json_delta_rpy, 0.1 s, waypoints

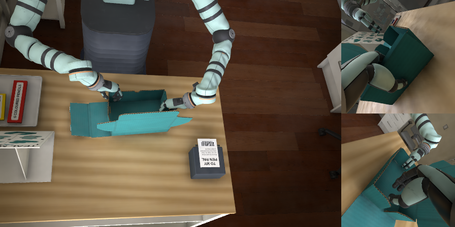R 495 -35 104, 11 2 -99, -2 100 2, 15, tips 13 27 103, 18 53 105, 3 57 105. L 522 191 27, 14 -19 -97, -1 98 -20, 7, tips 14 -30 104, 18 -50 105, 3 -49 105. Base. Camera 1066 -64 1221, -40 21 -89, 7 98 19

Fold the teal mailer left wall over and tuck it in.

{"right": {"position": {"x": -0.3, "y": 0.4, "z": 0.1}, "rotation": {"roll": 0.3, "pitch": 0.3, "yaw": -0.1}, "grip": 0.28, "thumb": {"thumb_x": 0.1, "thumb_y": -5.6, "thumb_z": 1.7}, "index": {"index_x": 0.0, "index_y": 3.0, "index_z": 0.7}, "middle": {"middle_x": 0.0, "middle_y": -0.1, "middle_z": 0.9}}, "left": {"position": {"x": 0.5, "y": 0.6, "z": 0.0}, "rotation": {"roll": 0.7, "pitch": 0.0, "yaw": 0.0}, "grip": 0.02, "thumb": {"thumb_x": 1.6, "thumb_y": -8.0, "thumb_z": -2.7}, "index": {"index_x": -0.6, "index_y": 7.2, "index_z": -2.7}, "middle": {"middle_x": 0.7, "middle_y": 5.7, "middle_z": -2.7}}, "base": {"forward": 0.0, "left": -0.1, "turn_left": 0.0}}
